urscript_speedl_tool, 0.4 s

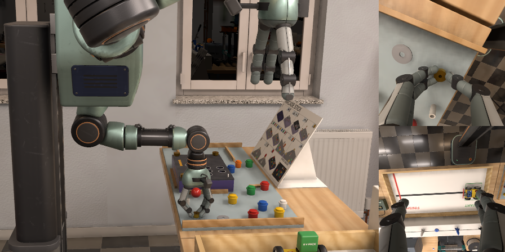R 136 116 796, 0 100 0, -12 0 99, 126, tips 0 -75 146, 12 74 147, -12 74 147. L 34 622 1458, 0 100 0, -91 0 -41, 12, tips 0 14 143, 12 -14 146, -12 -16 146. Base. Camera 649, 1 23 97, 100 -2 0

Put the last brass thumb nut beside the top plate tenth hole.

speedl(in_tool([0.000, 0.000, 0.000, 0.00, 0.00, 0.00]), a=5) # right
rq_move(0) # right
set_thumb([0.000, 0.000, 0.000]) # right
set_index([0.000, 0.000, 0.000]) # right
set_middle([0.000, 0.000, 0.000]) # right
speedl(in_tool([-0.070, -0.095, -0.066, -0.01, -0.01, -1.26]), a=5) # left
rq_move(255) # left
set_thumb([0.000, 0.000, 0.000]) # left
set_index([0.000, 0.000, 0.000]) # left
set_middle([0.000, 0.000, 0.000]) # left
set_base([0.000, 0.000, 0.000])
